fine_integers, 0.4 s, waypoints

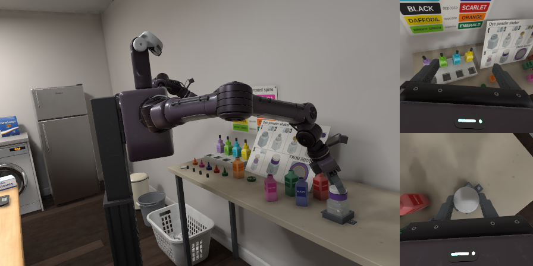R 620 -414 115, 41 -14 -90, -33 -94 0, 51. L 407 357 365, 79 -10 -60, -6 -99 9, 110. Base. Camera -37 -1143 509, 25 95 -18, 96 -27 -9
61985,-41409,11525,29513,-5022,6686,5129,40731,35707,36477,27197,-139,13395,11000,0,0,0

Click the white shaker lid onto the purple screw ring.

61957,-41468,10117,29583,-5014,6555,4176,40824,35706,36452,27215,-140,13373,11000,-2,1,3
